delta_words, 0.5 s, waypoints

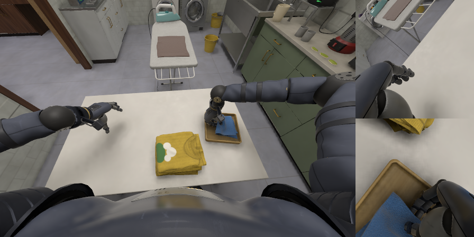R 226 575 333, 67 74 -6, -74 67 6, 10, tips 15 34 125, 21 59 125, 4 59 126, -13 59 121, -28 61 109. L -301 472 296, -1 100 8, -26 8 -96, 96, tips 16 12 123, 21 -106 124, 4 -106 125, -13 -107 122, -28 -104 102. Base. Head 0 57. Camera 623, 0 84 54, 100 0 0

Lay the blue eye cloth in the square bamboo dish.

R right 2 up 2 near 1 tipaway 1 tipleft 6 open 12t499494500i500507500m500507500r500507500l500508500 L right 0 close 1t500500500i500500500m500501500r500500500l500500500 B500500501 E499500
